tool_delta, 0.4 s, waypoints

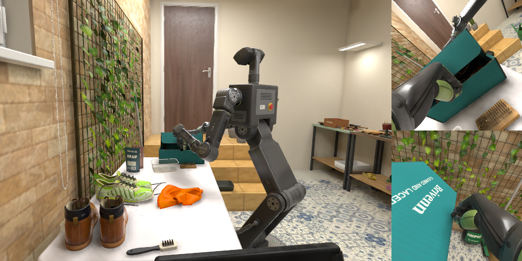R -73 351 1873, -36 82 -45, -93 -34 13, 0, tips 13 49 122, 22 53 125, 4 52 126, -13 51 121, -28 53 109. L -69 340 1631, 3 93 37, -9 38 -92, 0, tips 13 -39 124, 21 -48 125, 4 -47 124, -12 -50 121, -28 -53 109. Base. Camera 467, 0 13 99, 100 -2 0

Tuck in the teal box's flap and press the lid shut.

R501499504501500500500t503508497i499493497m501495498r500500500l500500500 L493452516512501500500t501496498i500498500m500498501r500500500l500500500
